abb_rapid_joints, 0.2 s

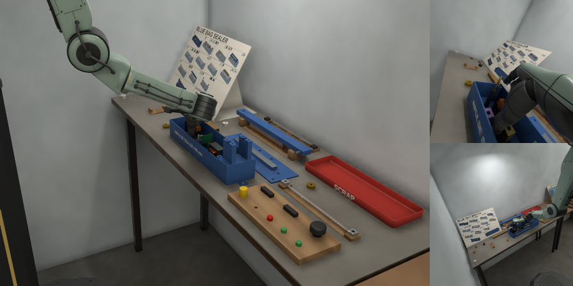R joints 21 8 57 70 -69 -96, 533 61 51, 14 46 -88, 63 64 44, 82, tips 19 -12 147, 19 125 148, 8 53 90, -13 48 80. Torso joints 836. Base. Camera -225 -1154 671, 51 74 -43, 83 -56 2
MoveAbsJ [20.6,7.5,57.5,70.2,-68.9,-95.5], vmax, fine, tool0;
g_MoveTo 82.0;
Set_thumb [19.5,-12.4,147.4];
Set_index [19.4,124.9,148.1];
Set_middle [7.7,52.6,89.6];
Set_ring [-13.2,48.5,79.9];
Set_torso [835.9];
Set_base [0.0,0.0,0.0];

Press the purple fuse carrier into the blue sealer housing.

MoveAbsJ [20.7,7.7,56.9,70.6,-68.9,-96.0], vmax, fine, tool0;
g_MoveTo 83.5;
Set_thumb [19.4,-14.0,146.8];
Set_index [19.4,125.1,148.0];
Set_middle [7.7,52.5,89.5];
Set_ring [-13.3,48.5,80.2];
